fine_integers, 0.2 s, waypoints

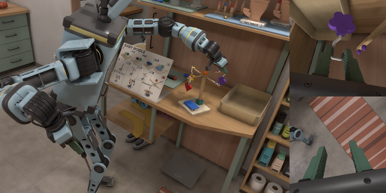R 116 -609 285, 39 25 -89, 55 -83 0, 42. L 743 210 268, 57 36 -74, -56 83 -2, 23. Base. Camera 368 -1223 900, -5 85 -53, 99 11 8
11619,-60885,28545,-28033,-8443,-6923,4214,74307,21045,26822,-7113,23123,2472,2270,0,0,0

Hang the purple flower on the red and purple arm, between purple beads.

11615,-60872,28554,-28034,-8444,-6924,4215,74084,22585,26824,-7140,23204,2636,1541,-7,-17,0
